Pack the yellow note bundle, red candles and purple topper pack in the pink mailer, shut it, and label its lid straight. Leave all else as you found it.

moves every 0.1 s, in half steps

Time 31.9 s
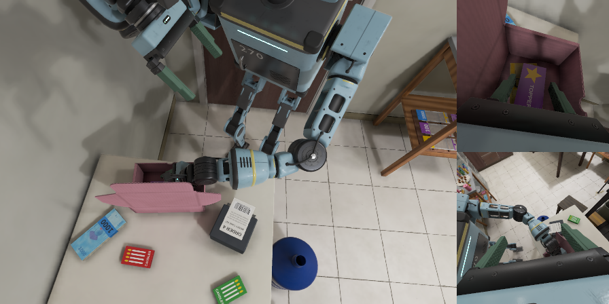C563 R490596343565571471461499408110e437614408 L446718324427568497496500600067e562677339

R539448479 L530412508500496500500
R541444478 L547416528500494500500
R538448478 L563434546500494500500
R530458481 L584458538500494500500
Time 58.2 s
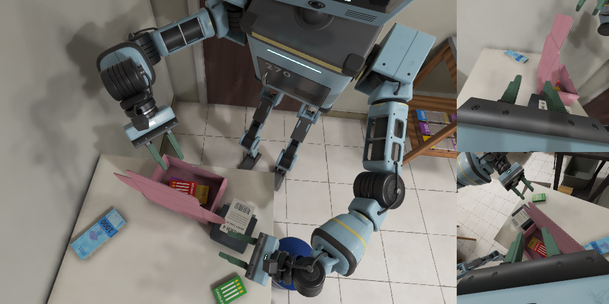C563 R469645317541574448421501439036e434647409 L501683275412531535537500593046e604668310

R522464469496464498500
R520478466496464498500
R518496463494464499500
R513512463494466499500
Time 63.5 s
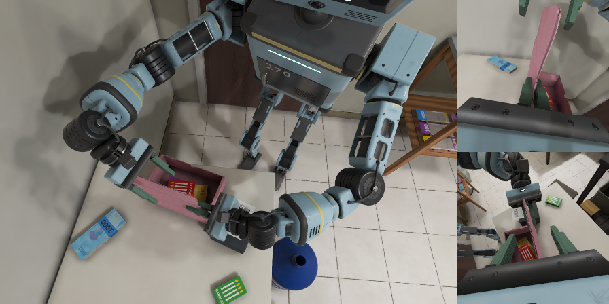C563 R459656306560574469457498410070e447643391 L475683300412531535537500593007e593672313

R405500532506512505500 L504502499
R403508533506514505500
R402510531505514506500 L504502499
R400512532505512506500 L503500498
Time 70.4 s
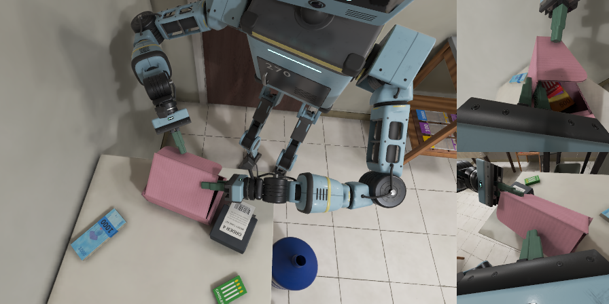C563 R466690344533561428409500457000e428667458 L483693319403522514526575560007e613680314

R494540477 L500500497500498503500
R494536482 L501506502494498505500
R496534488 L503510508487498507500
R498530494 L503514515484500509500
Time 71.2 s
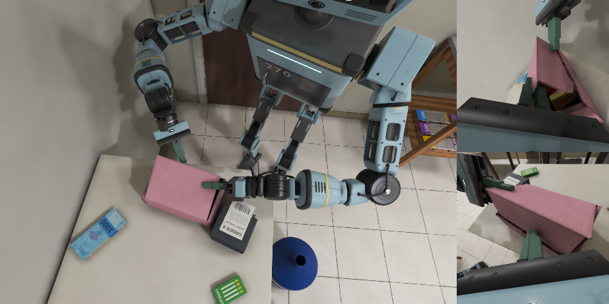C563 R465701342534562429410500457000e430672456 L484698320402517507518588544007e615688319

R501506509 L503514518486504508500
R503500510 L503514518487504507500
R503500508 L503520515489504505500
L501520512492504503500
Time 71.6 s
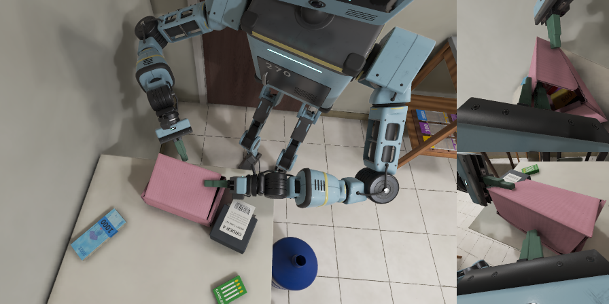C563 R466702344534562429410500457000e430672458 L485698322401513507515592537007e616690321

R499498498
hold
L501520509497502502500
hold
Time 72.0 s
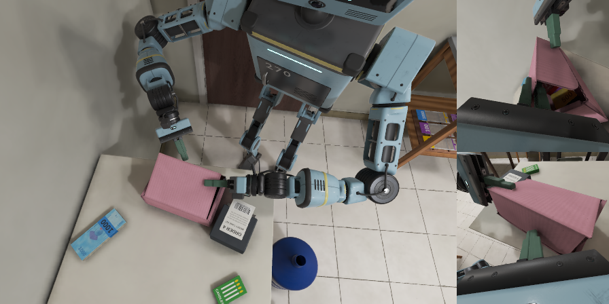C563 R466702344534562429410500457000e429672458 L485698322401513507515592536007e616690321

hold
R497494492 L500510503508502497500
R496488488 L497502500520502493500
R495486486 L496492498521502492500e494464475
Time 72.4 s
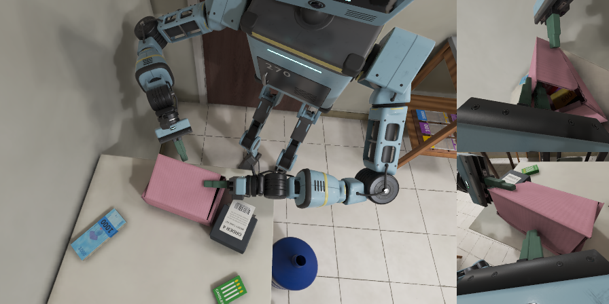C563 R466701343534562429410500457000e429672458 L484698321401515507517589542007e615689320

R495488486 L497486500520504493500e495460472
R497496485 L497488500516504496500e496470481
R497504485 L498492501512502496500e496480488
R497508490 Le499484491
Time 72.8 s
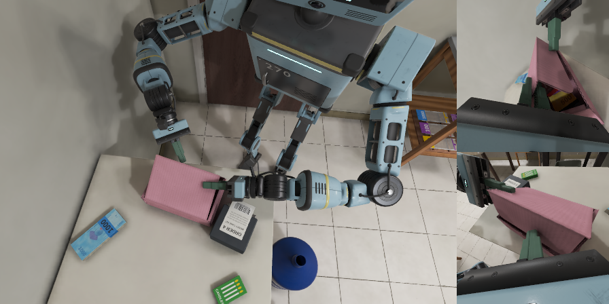C563 R465698341533561428409500457000e429672455 L484696320402518509521584550007e614684317

L499496506504502499500
hold
hold
R500514500 L501504509497502502500
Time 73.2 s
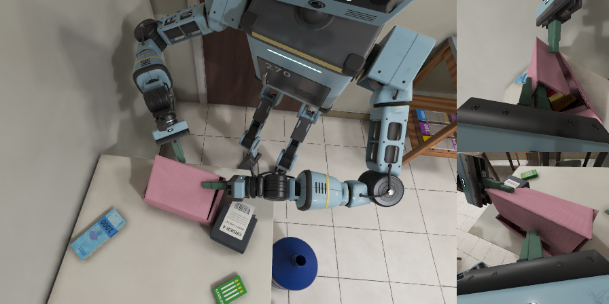C563 R465699340534561428410500457000e429672455 L484696320402519509521584551007e614684316

R500522500 L503510510489502505500
R500526500 L502512513487502507500
R500526500 L502512513487504507500
R501524502 L502510513487504507500
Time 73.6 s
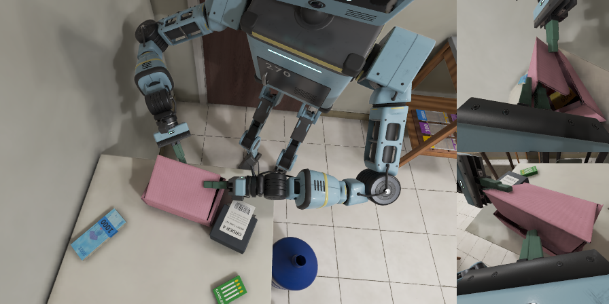C563 R465703341534561428410500457000e430673455 L484699321402516507517590541007e615687319

R500520503 L502510513490504507500
R502512506 L502508513492504506500
R503504508 L501506512494504505500
R503494510 L503504510
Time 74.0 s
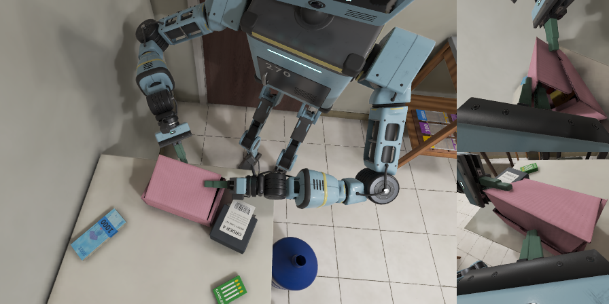C563 R465705342534562429410500457000e430674457 L485700322401514506515593535007e616689320

R503486510 L501504509
R502486506
hold
hold
hold
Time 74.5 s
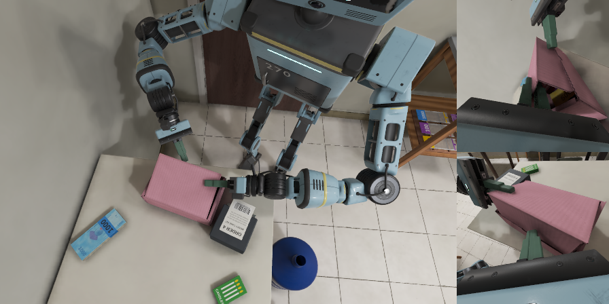C563 R466703344533562429409500458000e430672458 L485700323401513507515593535007e616689320

R504484512
R508462521e490472517
R506434518
R500418500
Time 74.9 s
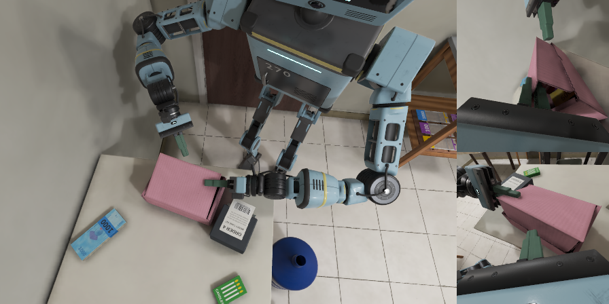C563 R467695347533562429409500458000e428668460 L485700323401514508516593534007e615688319

R487434465
R478466435 L500502500500498503517
R475498432
R481518447 L499500498501500502500
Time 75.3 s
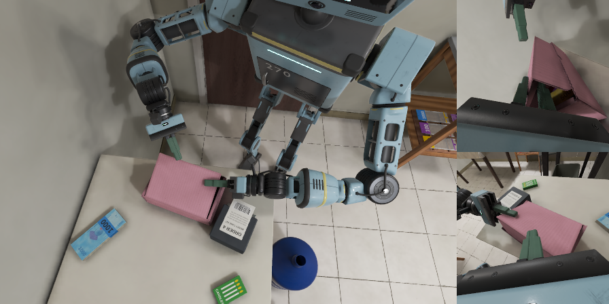C563 R463686336534562429410500457000e428669449 L485701323401513507515593534024e616690320

R490530473 L500498500
R496532491 L503498500
R500526500500500500500 L517498500
R501512502500498500500 L536494496
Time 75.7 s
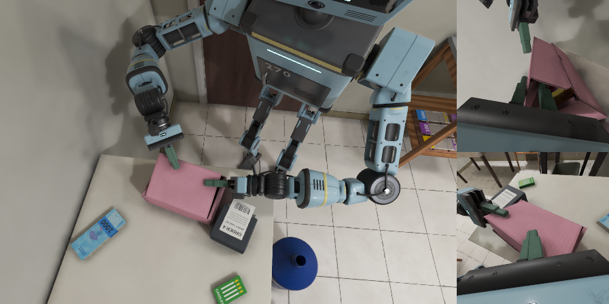C563 R462691333534561429410500457000e429672446 L486701323401513508515593535024e617689320

R502510503 L557492493
R502514506 L570490494
R503526510 L575492495
R505534514 L574490496
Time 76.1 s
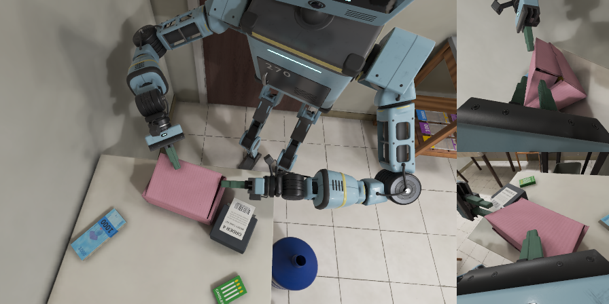C563 R462694334534561429410500457000e429673448 L500699322401513507515593535024e631685319

R506542515 L558492495
R505542514 L538494498
R503540510 L517498500
R502534506
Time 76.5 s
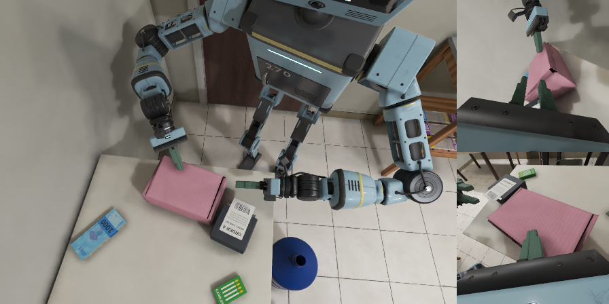C563 R463703336534562429410500456000e431675451 L509697321401513507515593535024e640679318

R501528502 L500500500
R501522502
R501516502e498498501
R498514501
